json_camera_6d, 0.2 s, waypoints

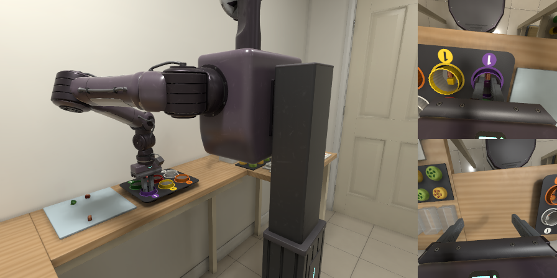R 31 29 1190, 2 97 22, -70 17 -69, 110. L -243 209 914, 2 97 22, -70 17 -69, 15. Base. Camera 442, -2 -97 -23
{"right": {"position": [0.031, 0.029, 1.190], "rotation": [0.714, 0.146, -0.685, -0.700, 0.170, -0.693], "gripper": 0.110}, "left": {"position": [-0.243, 0.209, 0.914], "rotation": [0.710, 0.146, -0.688, -0.704, 0.170, -0.690], "gripper": 0.015}, "base": [0.000, 0.000, 0.000]}

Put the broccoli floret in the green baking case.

{"right": {"position": [0.031, 0.029, 1.190], "rotation": [0.714, 0.146, -0.685, -0.700, 0.170, -0.693], "gripper": 0.110}, "left": {"position": [-0.243, 0.198, 0.910], "rotation": [0.717, 0.149, -0.681, -0.697, 0.176, -0.695], "gripper": 0.015}, "base": [0.000, 0.000, 0.000]}
